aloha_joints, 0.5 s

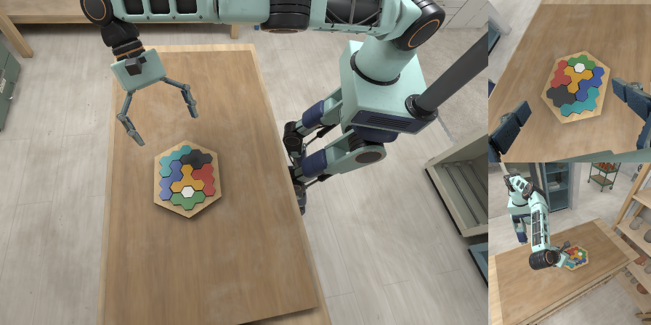R joints -29 76 -51 42 78 107 44, 572 291 168, -45 46 -76, 72 70 -1, 138. Torso joints 399. Base. Camera 409 640 719, -5 -47 -88, -99 -11 12
[-0.513, 1.327, -0.889, 0.726, 1.361, 1.865, 0.774, 1.00, 0.399, 0.000, 0.000, 0.000]

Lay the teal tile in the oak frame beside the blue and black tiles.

done
